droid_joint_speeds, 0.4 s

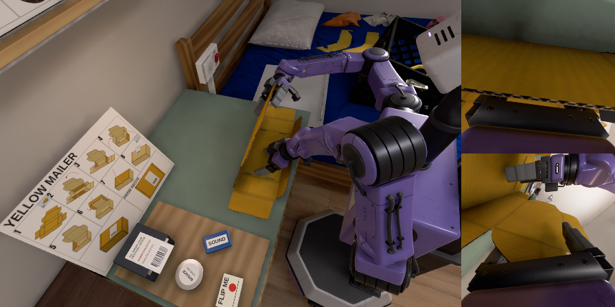R joints 80 74 100 108 7 -63 -22, 477 -147 143, 4 99 -9, -70 9 71, 94. L joints 163 -10 48 125 -68 -41 128, 427 -3 21, 63 3 -78, -5 100 0, 90. Torso joints 552. Base. Camera 249 468 751, 33 -50 -80, -89 -44 -10

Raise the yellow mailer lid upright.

[-0.17, 0.26, -0.06, 0.30, 0.10, 0.12, -0.64, 0.00, 0.00, 0.00, 0.00, 0.00, 0.00, 0.00, 0.00, 0.04, 0.000, 0.000, 0.000, 0.000]
